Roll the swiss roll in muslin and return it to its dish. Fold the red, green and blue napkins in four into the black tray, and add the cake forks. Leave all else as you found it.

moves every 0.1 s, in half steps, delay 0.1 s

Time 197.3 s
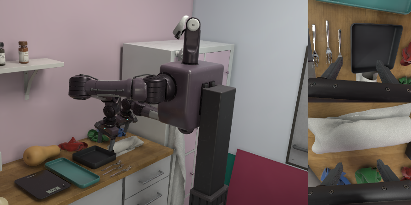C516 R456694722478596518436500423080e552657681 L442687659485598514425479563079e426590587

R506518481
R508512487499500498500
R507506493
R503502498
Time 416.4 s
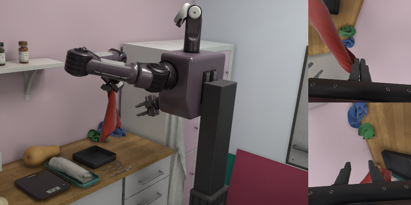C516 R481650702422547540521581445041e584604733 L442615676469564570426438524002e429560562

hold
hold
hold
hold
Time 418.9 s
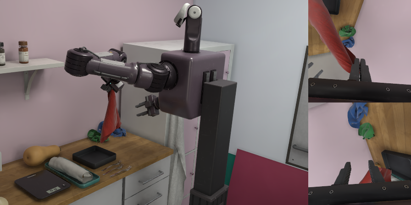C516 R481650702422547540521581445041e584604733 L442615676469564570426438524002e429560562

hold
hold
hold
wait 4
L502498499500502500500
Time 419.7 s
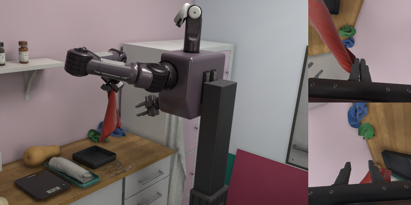C516 R481650702422547540521581445041e584604733 L442615676469564570426438524002e429560562

L503500500499504498500
L504500499495506496500
L504500499494510495500
L504502502491514494500
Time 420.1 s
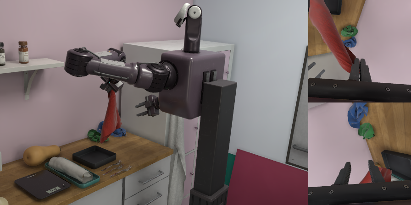C516 R481650702422547540521581445041e584604733 L442615676473567569425440528002e429560561

L504504502491518494500
L504502502491520494500
L506502501488520494500
L507504503488520494500
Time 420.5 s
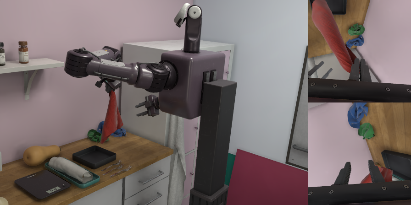C516 R481650702422547540521581445041e584604733 L443616677487574566428447545002e429560560

L507504503489520495500
L506504501492522499500
L506502501493522500500
L506502501492522503500
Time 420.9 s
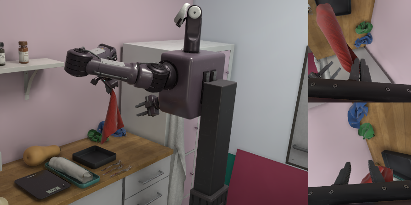C516 R481650703422548540521581445041e584604733 L444617678498578563434452558002e429560561

L504502499493522505500
L504502499493524505500
L506504501493528505500e500486517
L504504502495530506500
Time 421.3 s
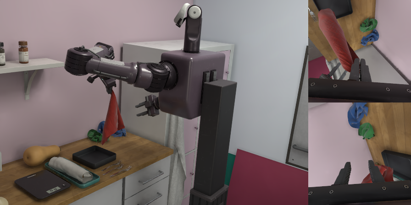C516 R481650702422547540521581445041e584604733 L444618678507581558447454571002e429559564

L503502500495532506500
L504504499495534506500
L504504499496536508500
L504504499496536508500
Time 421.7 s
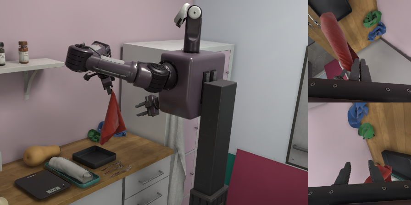C516 R481650702422548540521581445041e584604733 L445619679517584552470455584002e429557567

L506502498496536508500
L506502498496536508500
L506502498497536507500
L504502499499536506500
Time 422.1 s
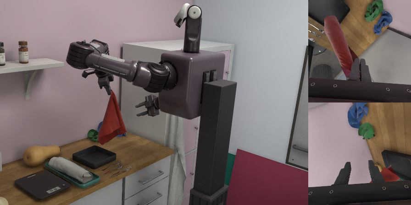C516 R481650703422547540521581445041e584604733 L445620679525587543497457590002e429555573

L504502499499534506500
L506504498499534506500
L506502498502532506500e505484528
L506500498503530505500
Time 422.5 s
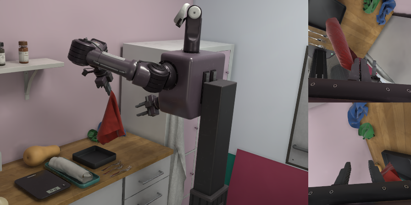C516 R481650703422548540521581445041e584604733 L446621679533588534525457587002e429552579

L506500498503530505500
L506502498503530505500
L506500498505532504500
L504500499506530505500
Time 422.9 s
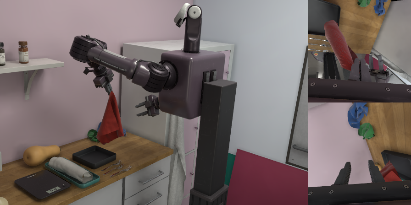C516 R481650703422548540521581445041e584604733 L447621679536588529544456578002e430550582

L504500499506530505500
L504500499508530504500
L506500498509530506500
L506502498509530506500
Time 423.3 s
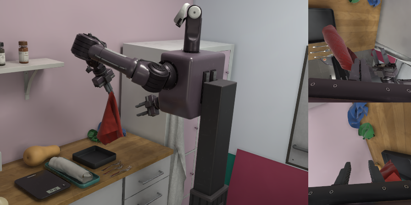C516 R481650703422548540521581445041e584604733 L448622680540588525564454561002e431548586

L504500499509528506500
L504500499509528506500
L504500499509528506500
L504498499509528506500e509484516
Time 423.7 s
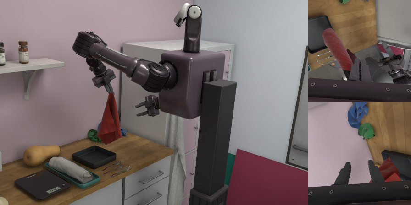C516 R481650703422547540521581445041e584604733 L448622680541589522576454545002e432546588

L504500499509526506500
L504500499509526506500
L503500498509526506500
L503498498511526505500
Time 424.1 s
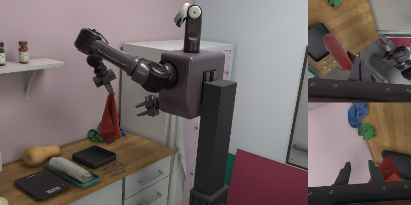C516 R481650703422547540521581445041e584604733 L449622680541589520586455525002e433543590

L503498498511526505500
L503498500511526505500
L503498500511526505500
R502498496 L504498499511528505500
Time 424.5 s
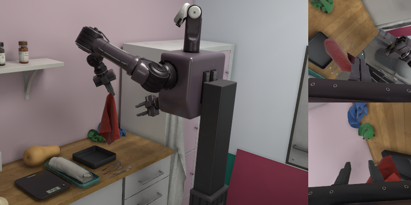C516 R481650703422548540521581445041e584604733 L449622681542589518590457503002e434542592

L504500499512528504500
L504500499512528504500
L504498499513528505500
L503498500513528505500
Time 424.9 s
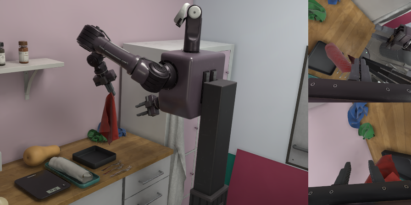C516 R481650703422548540521581445041e584604733 L450622681543589517590461480002e435540593

L503498498512528504500
L504498499512526504500
L503500500511524505500
L502500499510522503500
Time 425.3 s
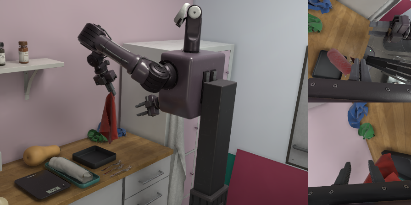C516 R481650703422547540521581445041e584604733 L450622682543589517585467458002e436539594

L504498499511522502500
L503498498510520503500
L502498499507516503500
L502498499507514503500
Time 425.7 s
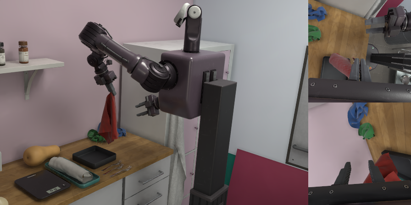C516 R481650703422547540521581445041e584604733 L450622682544588516577472443002e437538595

L503498498506512501500
L503498498504508499500
L502500499503504500500
L500500497
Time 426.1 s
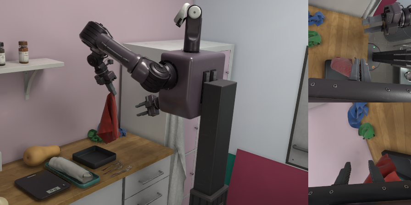C516 R481650703422547540521581445041e584604733 L451622682545588516573475436002e437537595

hold
hold
hold
hold
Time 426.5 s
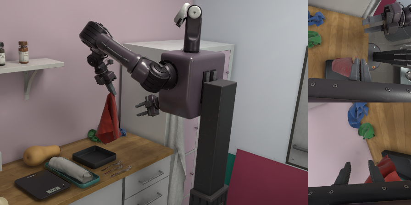C516 R481650703422547540521581445041e584604733 L451622682544588516573475436002e437537595

hold
hold
hold
hold
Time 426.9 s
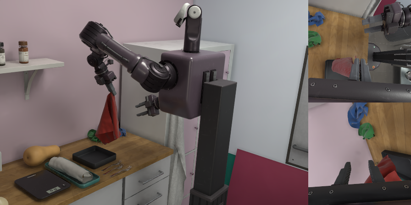C516 R481650703422548540521581445041e584604733 L451622682544588516573475436002e437537595

hold
hold
hold
hold
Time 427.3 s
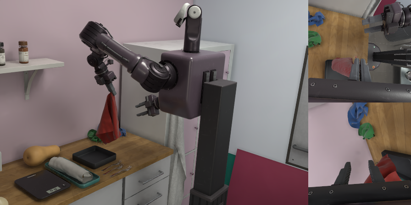C516 R481650703422547540521581445041e584604733 L451622682544588516573475436002e437537595

hold
hold
hold
hold
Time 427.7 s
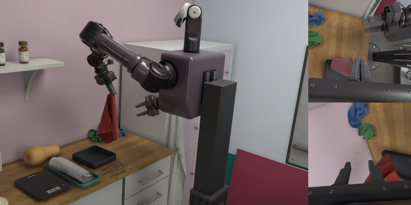C516 R481650703422547540521581445041e584604733 L451622682544588516573475436002e437537595

hold
hold
hold
R503500493498500501500
R501502492497500502500 L502498496497500500500
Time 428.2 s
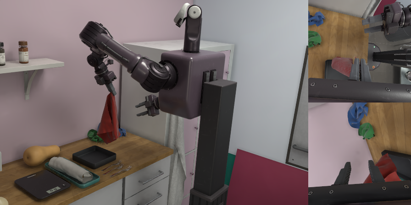C516 R481650703422547540521581445041e584604733 L451622682544588516573475436002e437537595

R504504488492500503500 L504498495494498499500
R504506485491500504500 L505500497493498500500
R503510480487500506500 L505500497492496499500
R504512478486500508500 L505500497489494498500
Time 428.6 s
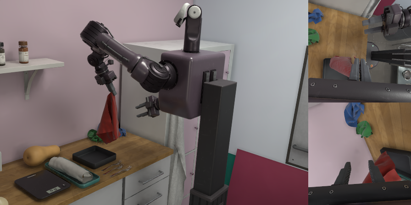C516 R481651700420548537519578440041e585604733 L451622682545589513574472438002e438537597

R504514475482500510500 L507498495486494498500
R506516474480500509500 L507498495486494498500
R505516472478502511500 L508500494483494497500
R505516469476502512500 L505500494482492498500
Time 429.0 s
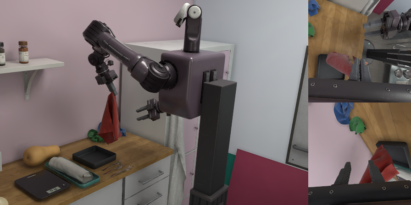C516 R482654696417547531513570429041e588605732 L452622682546589506576464446002e440536601

R506518467476500512500 L507500495482492498500
R506520467475500513500e499504498 L508500494480492497500
R505520465473500514500 L510498493480492497500
R503520466473500514500 L508498494480490497500
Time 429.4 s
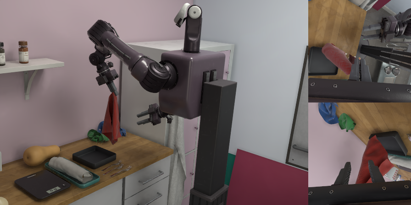C516 R483659688412543522506553416041e588608730 L454622681548587494578454458002e444536610

R505520465473500514500 L508500494479490495500
R506518467473500514500 L509500491479492495500
R506518467475500513500 L510498493480492497500
R506518467475500513500 L508498494480490497500
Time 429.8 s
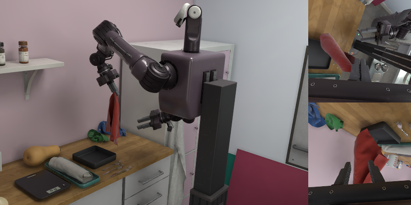C516 R484664681408538513501535406041e589612728 L455622681552584484579446471002e448537617

R504518468475502513500 L507498493480492497500
R504516471476502512500 L507498493482492498500
R505514472478500511500 L505500494484492499500
R503514473480500509500 L505500494485494496500
